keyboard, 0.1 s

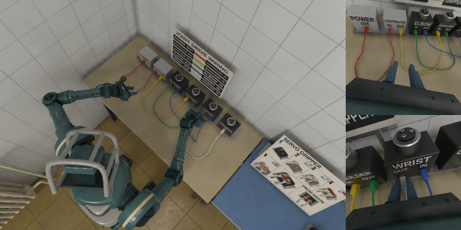R 222 1414 542, 51 68 53, 72 0 -69, 15. L -193 1326 655, 58 72 38, 54 1 -84, 30. Base. Camera 2262, 3 93 35, 100 -3 0

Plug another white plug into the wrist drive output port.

R> d2 w2 x15
